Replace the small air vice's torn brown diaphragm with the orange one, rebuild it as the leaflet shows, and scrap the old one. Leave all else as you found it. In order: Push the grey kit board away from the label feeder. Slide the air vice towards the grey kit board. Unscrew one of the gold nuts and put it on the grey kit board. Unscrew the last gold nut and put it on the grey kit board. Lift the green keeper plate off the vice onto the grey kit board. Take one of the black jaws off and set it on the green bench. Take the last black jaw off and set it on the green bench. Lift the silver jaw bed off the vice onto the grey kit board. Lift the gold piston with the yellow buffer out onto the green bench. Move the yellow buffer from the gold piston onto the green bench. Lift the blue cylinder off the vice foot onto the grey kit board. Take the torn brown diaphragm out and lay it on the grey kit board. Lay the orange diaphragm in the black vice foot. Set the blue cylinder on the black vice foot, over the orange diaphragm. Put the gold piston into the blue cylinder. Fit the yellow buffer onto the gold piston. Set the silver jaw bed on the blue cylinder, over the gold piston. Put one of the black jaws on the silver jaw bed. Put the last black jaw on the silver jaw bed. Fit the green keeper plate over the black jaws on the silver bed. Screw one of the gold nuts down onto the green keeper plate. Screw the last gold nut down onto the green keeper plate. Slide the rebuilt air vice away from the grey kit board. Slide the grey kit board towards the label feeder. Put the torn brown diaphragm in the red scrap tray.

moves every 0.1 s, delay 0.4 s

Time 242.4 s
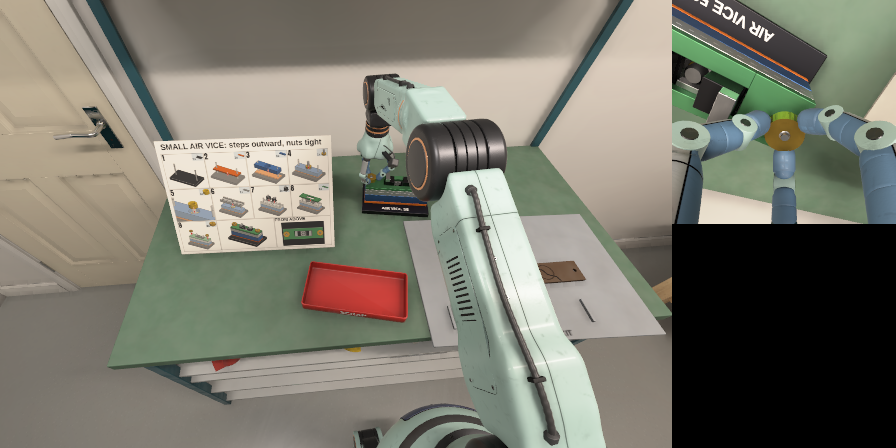C552 R526647412500600500402500521024t500480646i518510646m483510646e539565329 E495552

R500500500500559500500
R500500501501559500500
R500500501500559499500
R500500500500558499500
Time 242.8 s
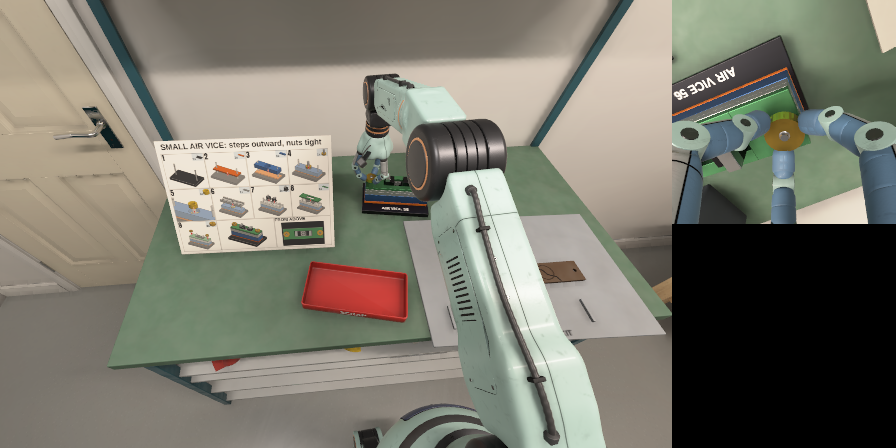C552 R526647412500600500455500590025t500480646i518510646m482510646e539565329 E495552

R500500500500559499500
R500500500501559500500
R500500500501558500500
R500500500500558499500
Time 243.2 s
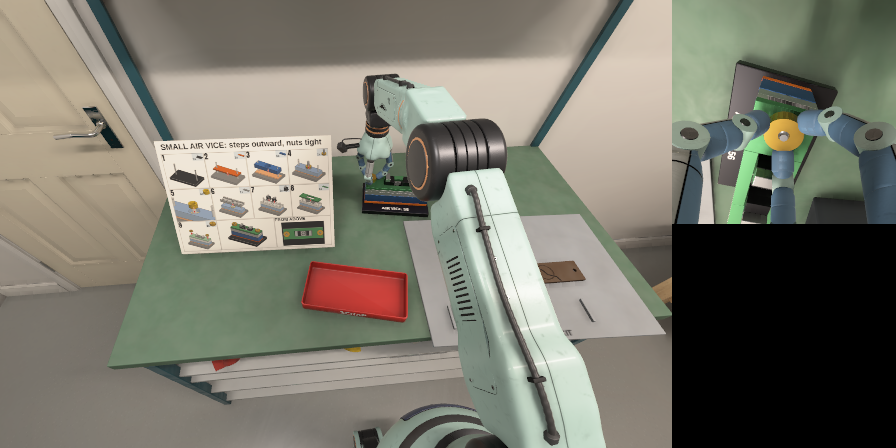C552 R526647412500600500542500591024t500480646i517510646m482509646e539565329 E495552

R500500500500559499500
R500500500500559499500
R500500500500559500500
R500500500500559500500
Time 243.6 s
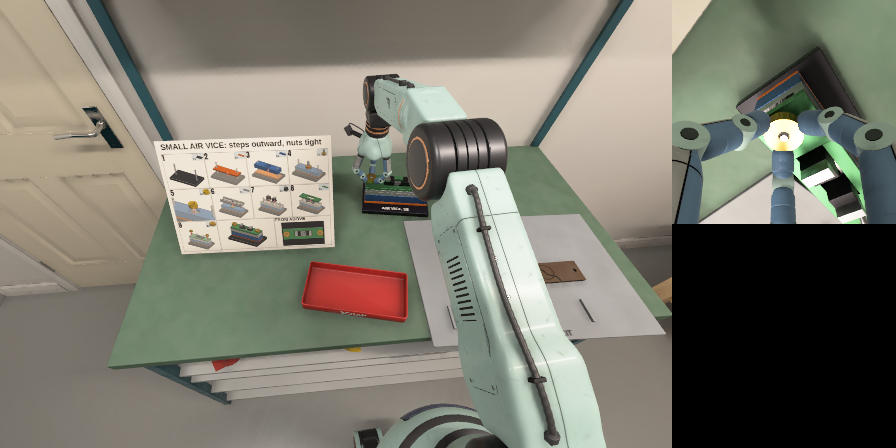C552 R526647412500600500597500524025t500480646i517510646m482509646e539564329 E495552

R500500500500554499500t500505498i493497497m507495496
R500500500500533499500t500502499i498499499m503498499
R500500500500507500500t500499500i501501500m499501500
R500499500500477500500t500497500i502502500m497502500
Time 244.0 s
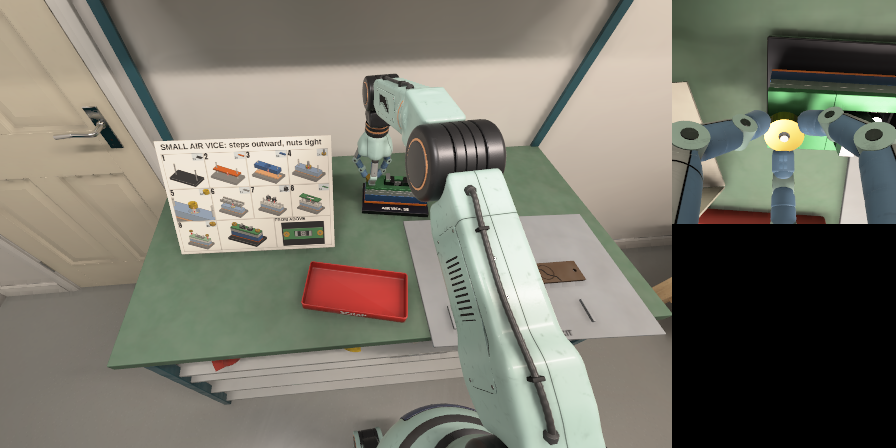C552 R526647412500600500579500439024t500480646i517510646m482510646e539565329 E495552

R500499500500454501500
R500499500500444501500
R500498500500441501500i501500500
R500498500500441501500t500499500i501500500m499501500
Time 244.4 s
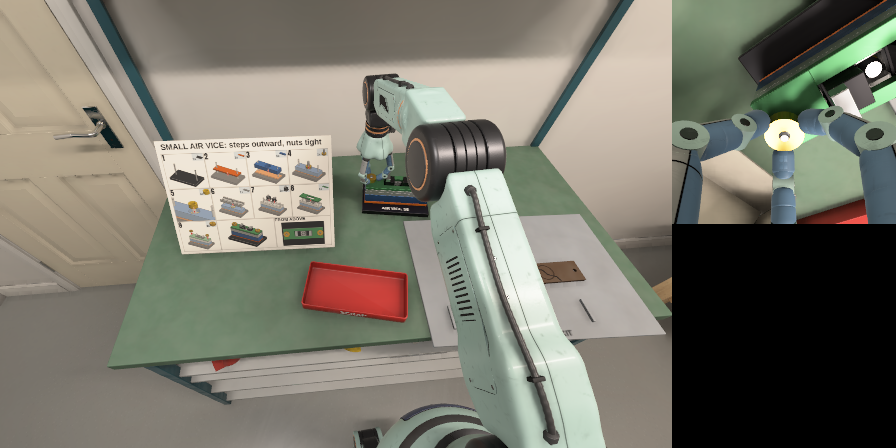C552 R526647412500600500540500409026t500479646i518510646m481510647e539565329 E495552

R500498500500442501500i502501500
R500499500500441500500t500498500
R500500500500442500500
R500500500500442501500t500499501i501500501
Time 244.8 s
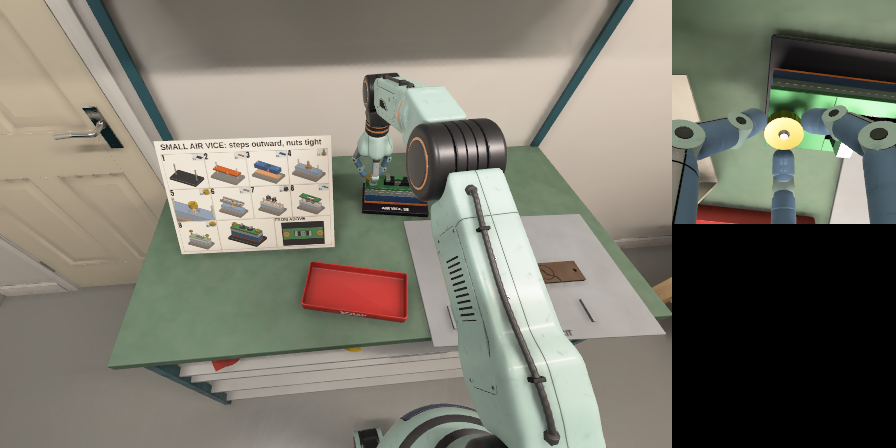C552 R526646412500600500594500465031t500477646i520512646m479512646e539564329 E495552

R501500500499441501500
R500500500499441500500
R500500500500442500500
R500500500500441501500
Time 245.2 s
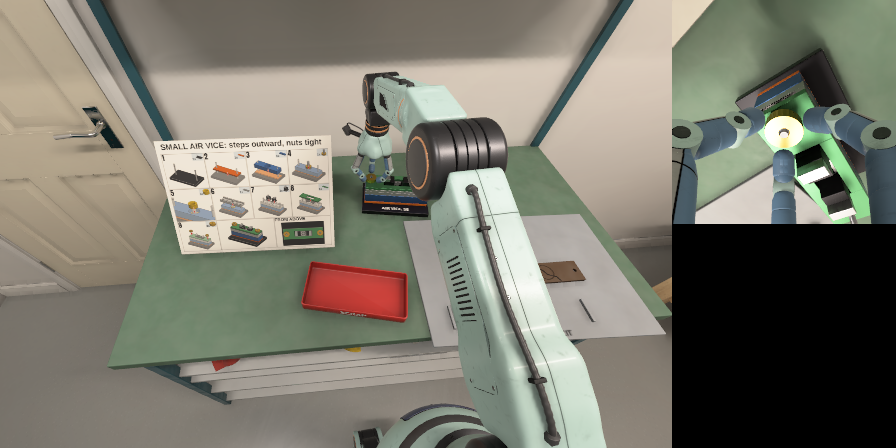C552 R526646412500600500586500551034t500475646i522513646m478512646e539564328 E495552

R500500500500441501500
R500500500500441501500
R500500500500442500500
R500500500500442500500
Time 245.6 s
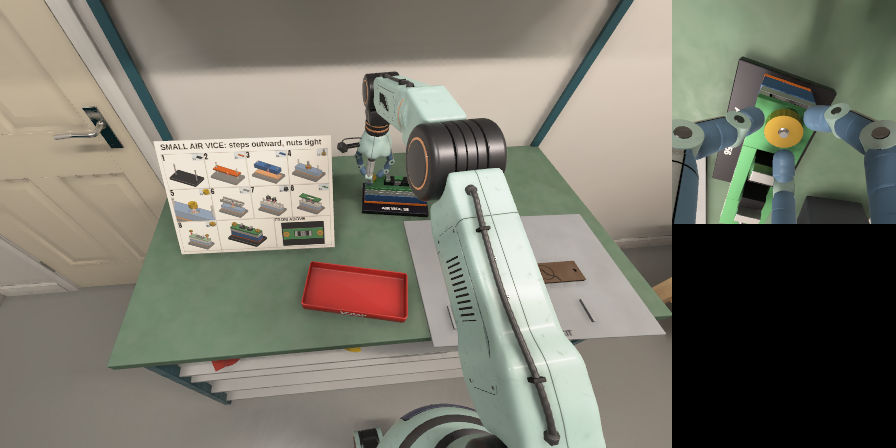C552 R526646412500600500515500599035t500475647i522513647m478512646e539564328 E495552

R499500500499442500500
R500500500499441500500
R500500500500441501500
R500501500500442501500
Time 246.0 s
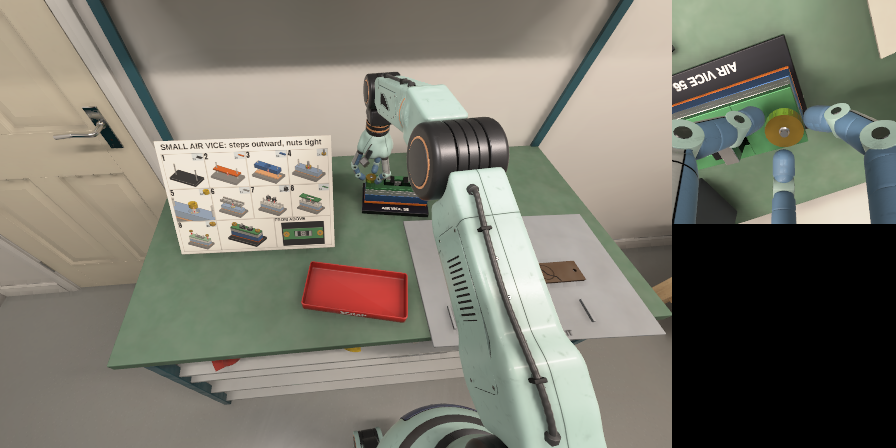C552 R526646412500600500432500573035t500475647i522513647m478512646e539564328 E495552

R500501500500442500500
R500502500500441500500
R500502500500441501500t500505500i495497500m504498500
R500502500500442501500
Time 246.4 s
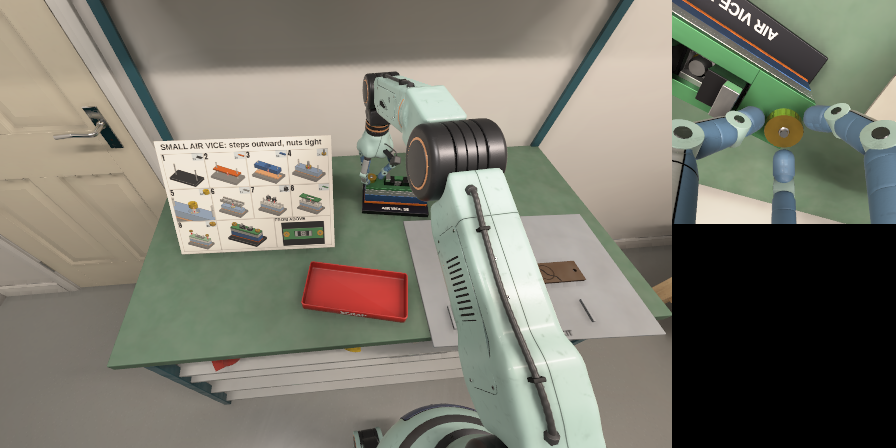C552 R526646412500600500400500492035t500475647i522513647m478512646e539564328 E495552

R500501500500445500500t500506500i495497500m504498500
R500501500500466500500t500501500i499500499m504498500
Rt500503498i495497497m504498498
Rt500506497i491494496m507496497
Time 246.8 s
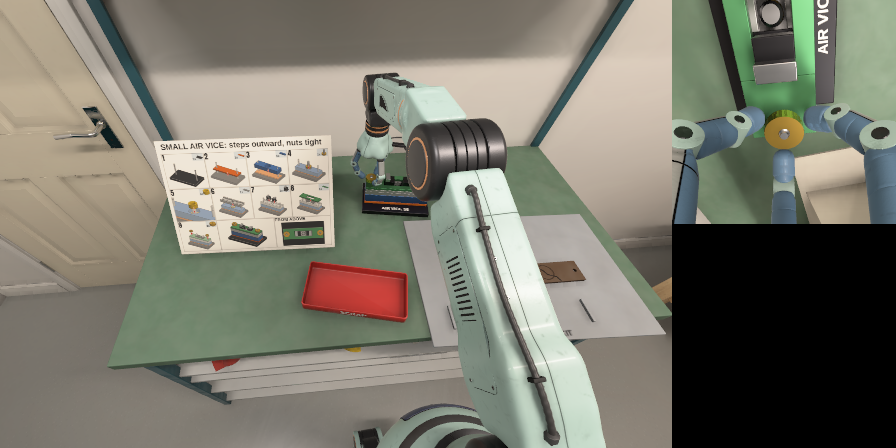C552 R526646412500600500444500417033t500476647i522512647m479512646e539564329 E495552

R500500500500500500500t500507497m507496496
Rm507497497
R500500500500504500500
R500500500500525500500
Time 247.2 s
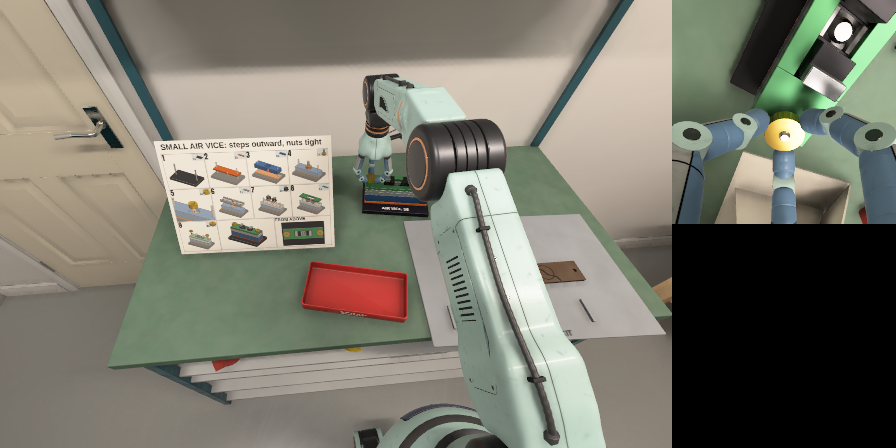C552 R526647412500600500493500400026t500479647i518511647m482510647e539565329 E495552

R500500500500547500500i492494496m508496497
R500500500500556499500t500507497m508495496
R500500500500558499500t500508497i490494495m509494496
R500500500500559499500i489494494m509494495
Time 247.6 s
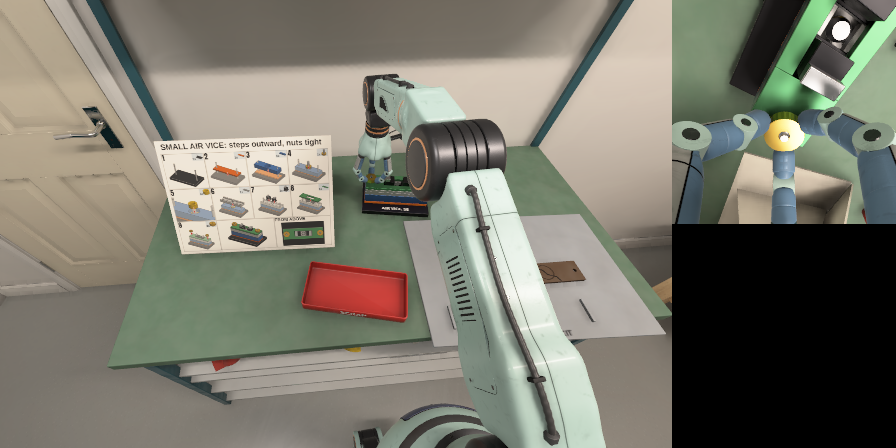C552 R526647412500600500485500401025t500480646i518510647m482510646e539565329 E495552

R500500500500559500500
R500500500501559500500i489494495
R500499500500559499500
R500500500500559499500
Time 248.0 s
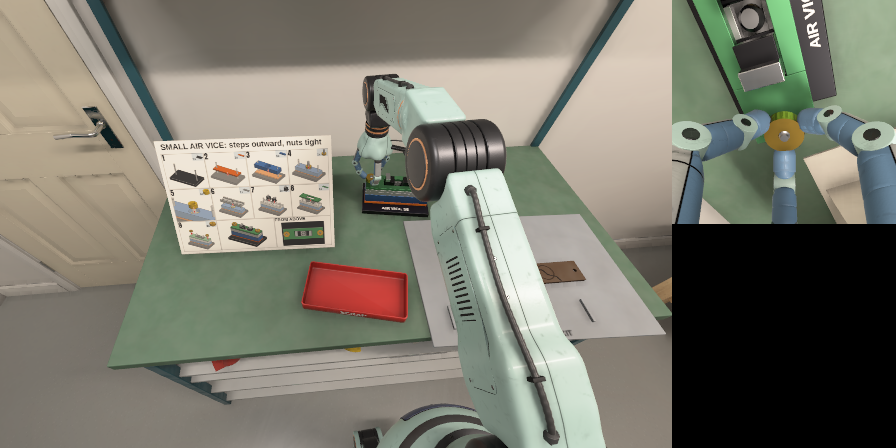C552 R526647412500600500416500446024t500480646i518509647m483510646e539565329 E495552

R500500500500558500500
R500499500500558500500
R500500500500559499500
R500500500500559499500
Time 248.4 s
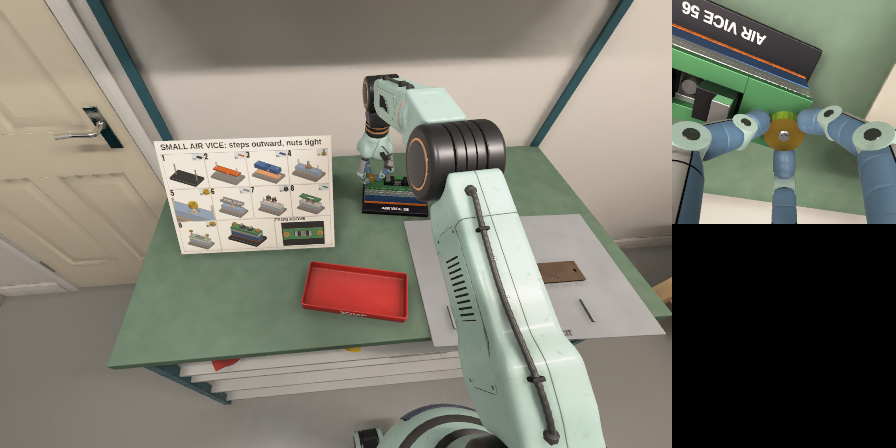C552 R526647412500600500405500533024t500480646i518509646m483510646e539565329 E495552

R500499500501559500500
R500500500501559500500
R500500500500558499500
R500500500500558499500
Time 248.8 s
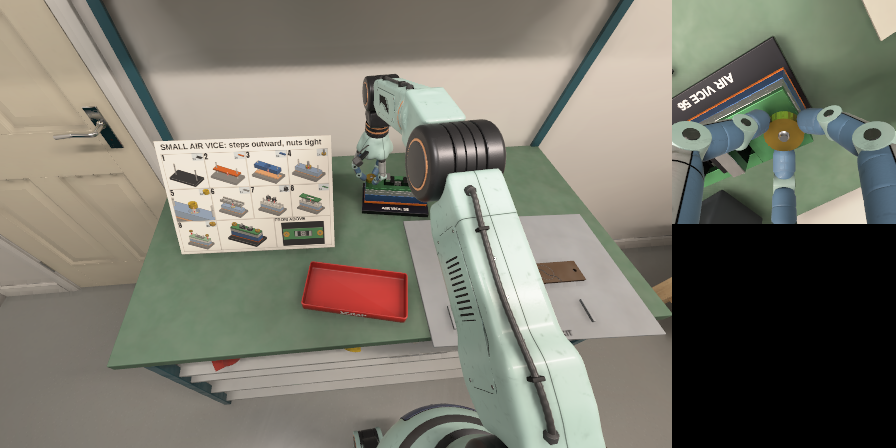C552 R526647412500600500466500594024t500480646i518509646m483510646e539565329 E495552

R500500500500559500500t500509496i489495495m508494496
R500500500500559500500
R500500500500559500500
R500500500500559499500
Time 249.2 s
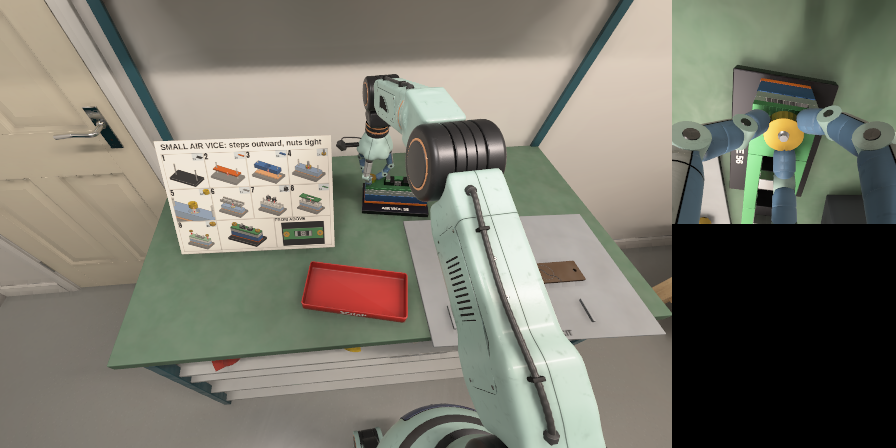C552 R526647412500600500552500585024t500480647i518509646m483510646e539565329 E495552

R500500500500559499500
R500500500501558499500
R500499500501558499500
R500500500500558500500
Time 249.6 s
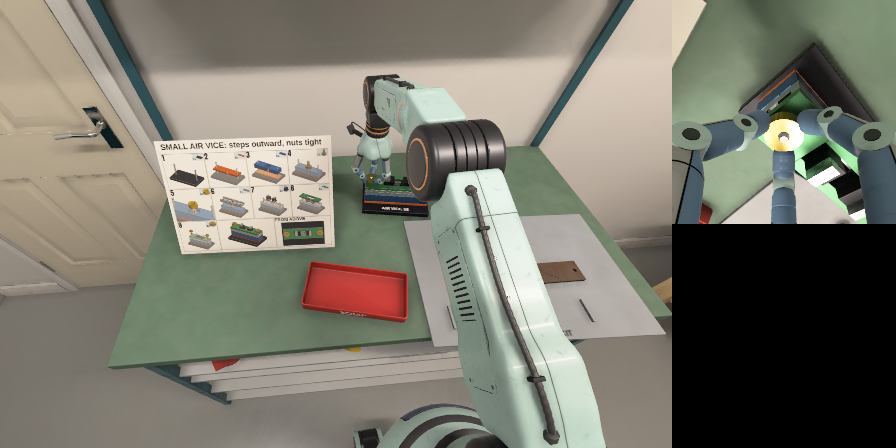C552 R526647412500600500599500512024t500480646i517510646m482510646e539565329 E495552

R500500500500555500500t500506498i492496497m507495497
R500500500500533499500t500502499i497499499m502498499
R500500500500507500500t500499500i501501500m499500500
R500499500500477501500t500497500i502502500m497501500
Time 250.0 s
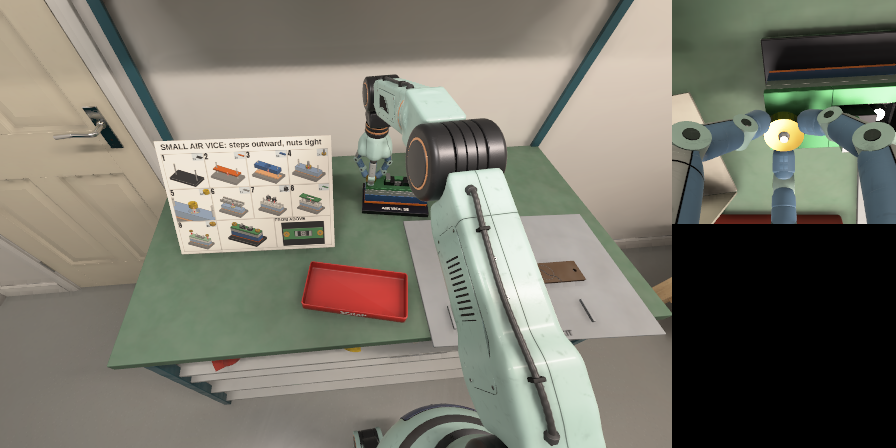C552 R526647412500600500572500430024t500480646i517510646m482510646e539564329 E495552

R500499500500454501500t500497500i503502500m497501500
R500499500500444500500
R500498500500442500500m499501500
R500498500499441501500t500499500i501500500
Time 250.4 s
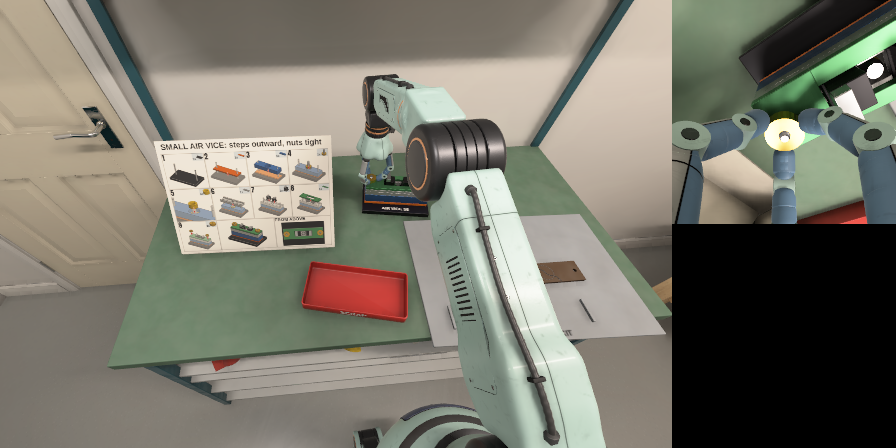C552 R526647412500600500545500411027t500479647i518511647m481511646e539565329 E495552

R501498500499441501500t500499500
R501499501500442501500t500499500m499501500
R500500500500441501500t500499500
R499500500500441501500i501501500
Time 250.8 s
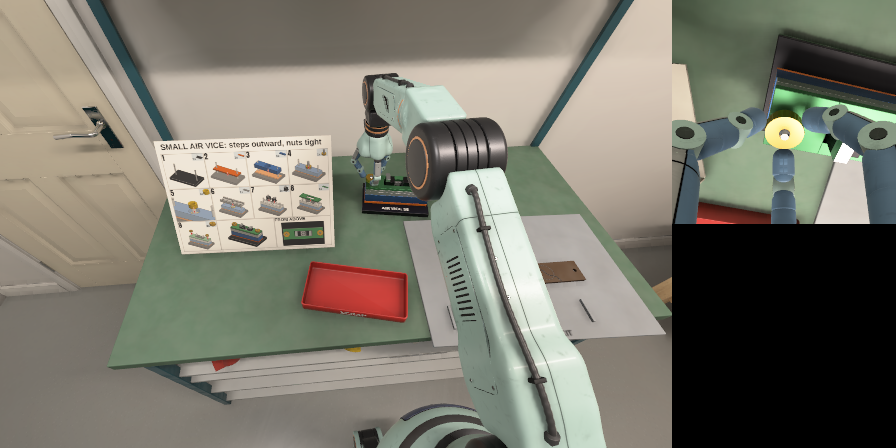C552 R526646412500600500597500475032t500476647i521512647m479512646e539564328 E495552

R499500500500442500500
R500500500500442500500
R500500500500441501500
R501500500499442501500
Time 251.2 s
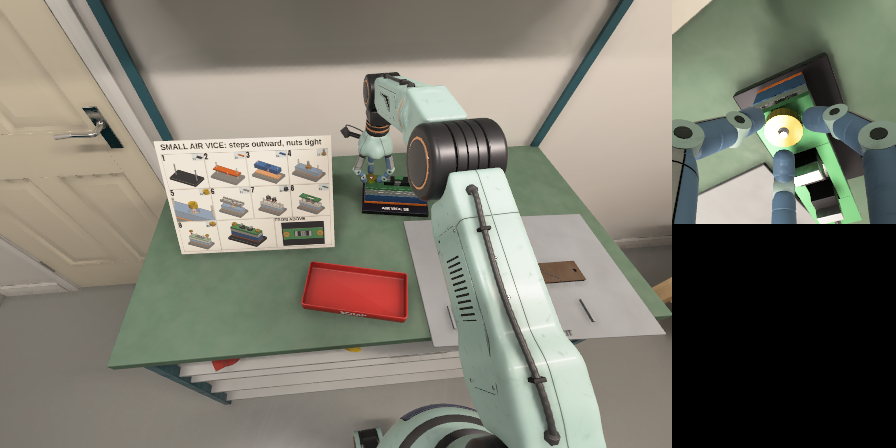C552 R526646412500600500580500560034t500475647i521512647m478513646e539564329 E495552

R500500500499442500500
R500500500500442500500
R500500500500441501500
R500500500500441501500
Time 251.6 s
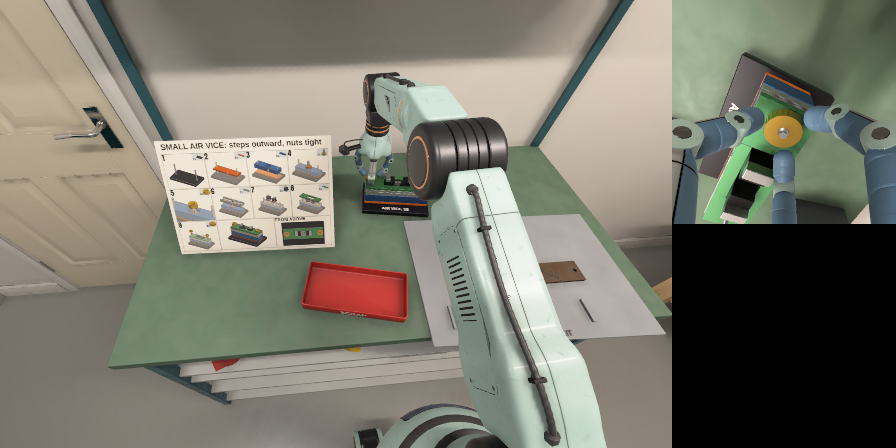C552 R526646412500600500503500600035t500475647i522513647m478513646e539564328 E495552

R500500500500441500500
R500500500500442500500
R500500500500442501500
R500501500500441501500
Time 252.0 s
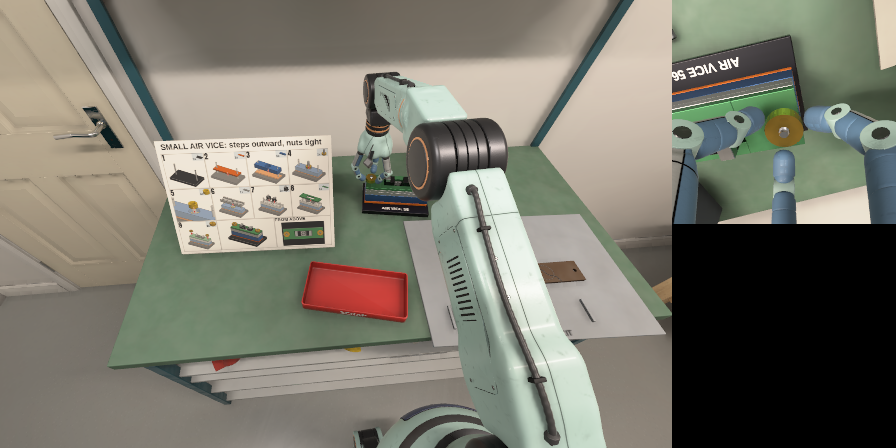C552 R526646412500600500424500564035t500475647i522513647m478513646e539564329 E495552

R500501500500442500500
R500502500500442500500
R500502500500441500500t500505500i495497499m504498500
R500502500500441500500
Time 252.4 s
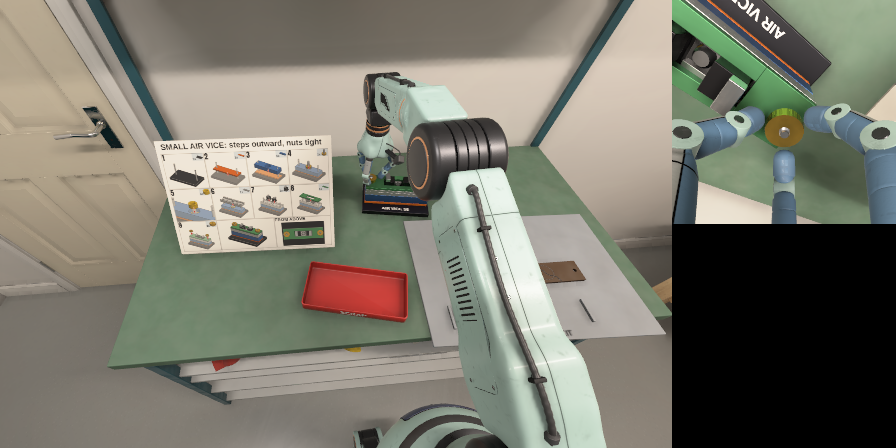C552 R526646412500600500402500481035t500475647i522513647m478513646e539564328 E495552

R500501500500445501500t500505500i495497500m504498500
R500501500500466501500i501500500m504498500
R500500500500489500500t500503499i497498499m503498499
Rt500506497i493495496m507496496
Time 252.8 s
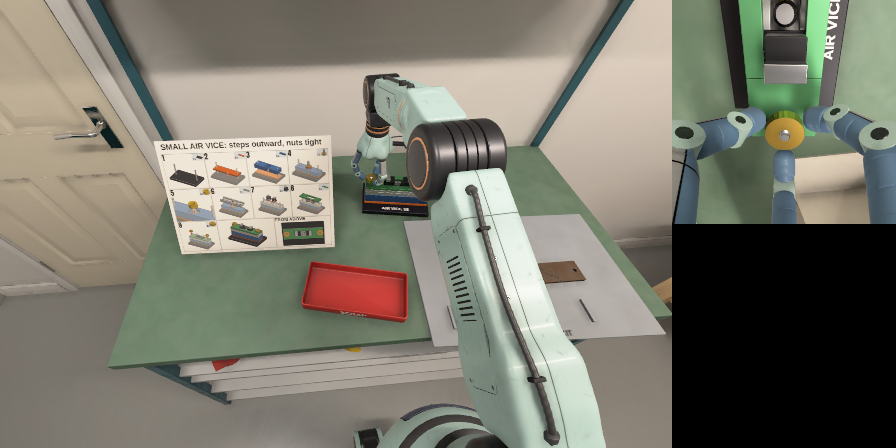C552 R526647412500600500454500411031t500477647i520512647m480512646e539564329 E495552

Ri492495496
R500500500500504500500t500506497i491495496m508496496
R500500500500523500500t500509496i488493494m512494494
R500500500500543499500
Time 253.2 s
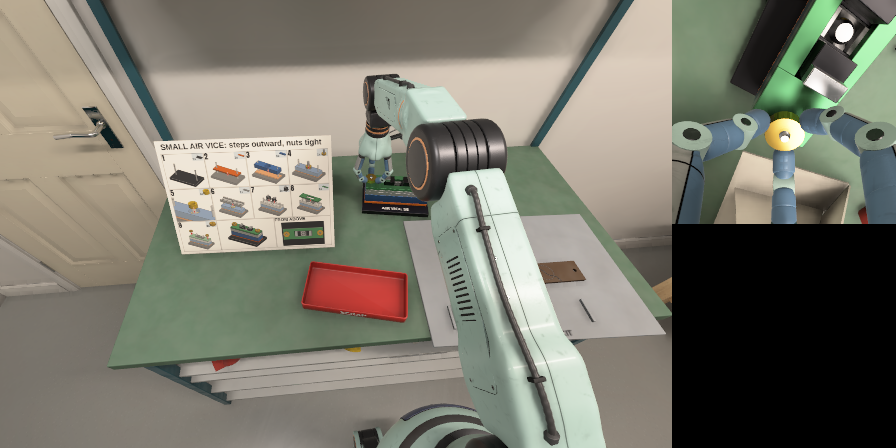C552 R526647412500600500493500400026t500480647i519511647m481511647e539564329 E495552

R500500500500552499500t500510496i486493494m513492494
R500499500500554500500t500511495i485492492m514491493
R500499500500554500500t500513494i482491491m515490492
R500500500500553499500i482491490m516490491
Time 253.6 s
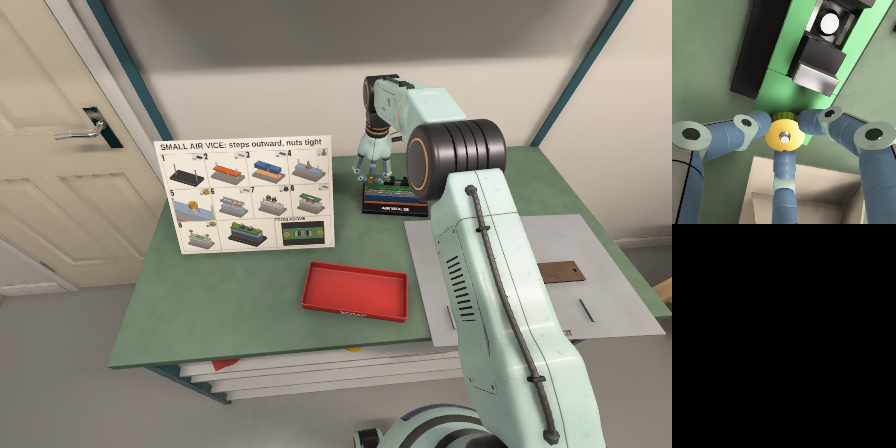C552 R526647412500600500470500405024t500481646i518510646m483511646e539565329 E495552

R500499500500553499500
R500499500500554500500
R500499500501554500500
R500499500500553499500
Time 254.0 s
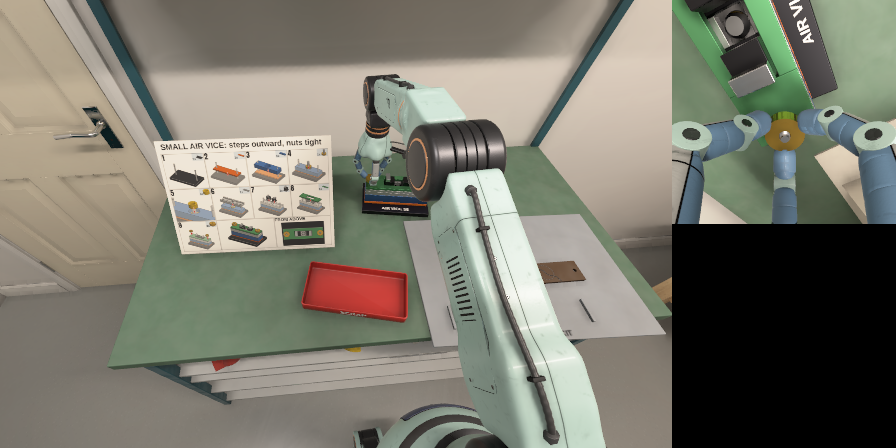C552 R526647412500600500410500457024t500481646i518510646m483510646e539565329 E495552

R500499500500553499500
R500500500500554500500
R500500500500554500500
R500499500500554499500
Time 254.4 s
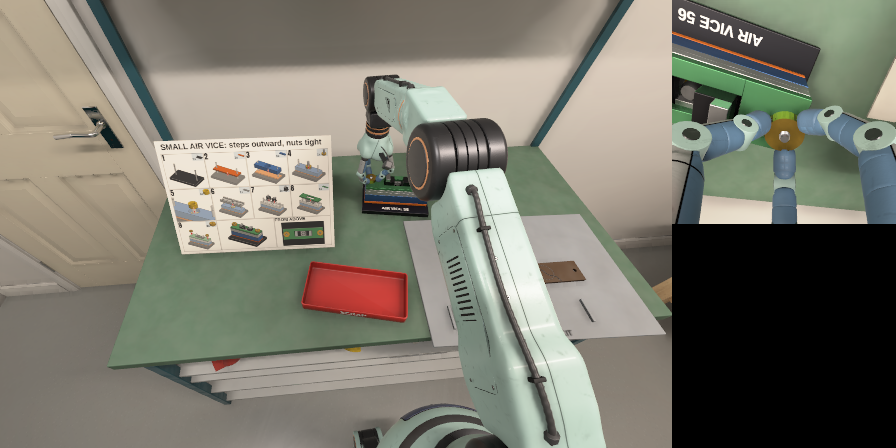C552 R526647412500600500407500537024t500481646i518509646m483510646e539564329 E495552

R500499500500554499500
R500500500500549500500t500511495i486494493m512492494
R500499501500530500500t500504498i495498498m504497498
R500499501500506500500t500499500i501501500m499501500
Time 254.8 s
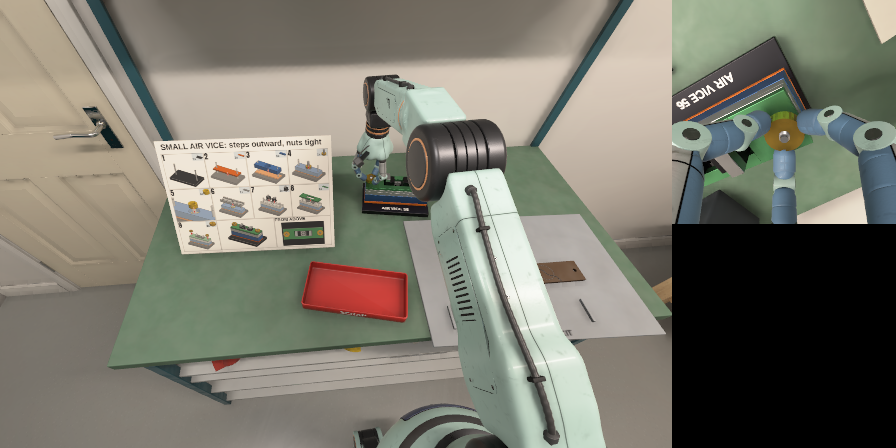C552 R526647412500600500463500593024t500481646i518509646m483510645e539565329 E495552

R500499500501477500500t500497500i503502500m497502500
R500498500500454500500
R500498500500443500500
R500499500500441501500
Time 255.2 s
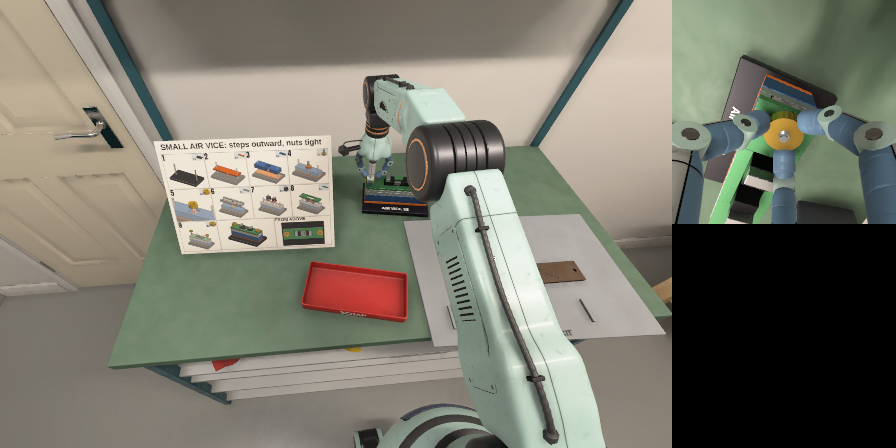C552 R526647412500600499519501598025t500479646i518509646m482510646e539565329 E495552

R500499500499442501500t500499500
R500500500499441500500
R500501500500442500500t500499500i501501500m499500500
R500501500500442501500t500499501i501501501m499500501
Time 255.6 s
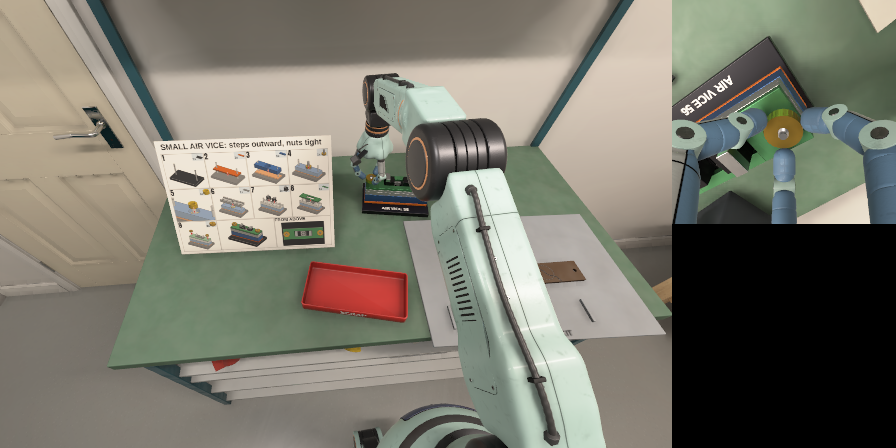C552 R526646412500600501452500588031t500477646i521511646m480512646e539564329 E495552

R500501500500441501500
R500502500500445500500t500499500
R500503500500467500500m499500500
R500505499500489500500t500506500i495498500m504497500
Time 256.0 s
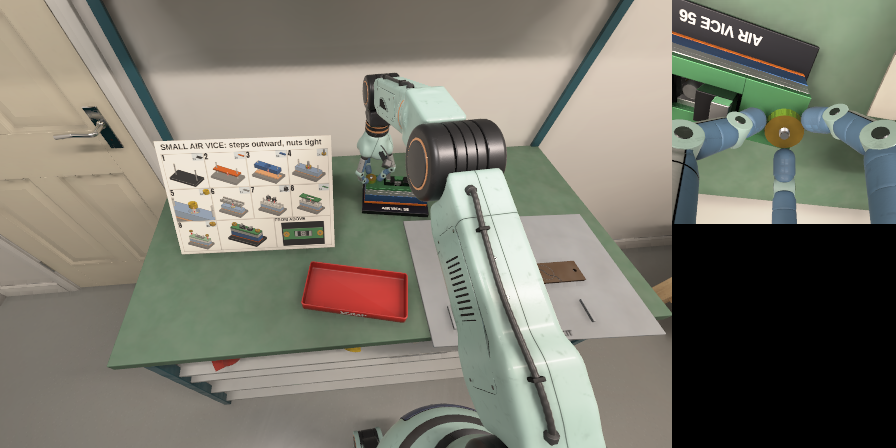C552 R526646412500600500402500518032t500476646i521512646m479512646e539565329 E495552

R500503500500498500500t500505500
R500501500500499500500t500505500i495497500m505498500
R500500500500500500500t500501500i499499500m505498500
R500500500500503500500t500506498i493496497m507496497
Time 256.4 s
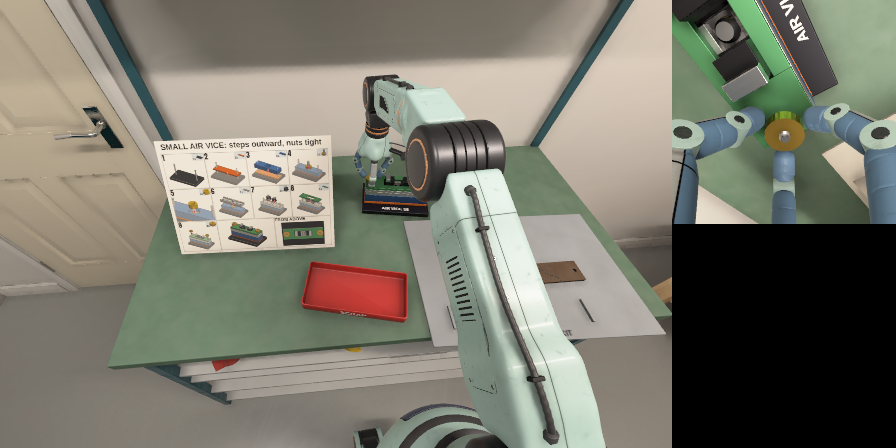C552 R526648412500600500410500456034t500475647i522512647m479512647e539565329 E495552

R500500500500511500500t500511495i486492493m514492493
R500500500500520500500t500512494i485492492m514492492
R500500500500525500500t500511495m513492493
R500500500500526500500m512491493
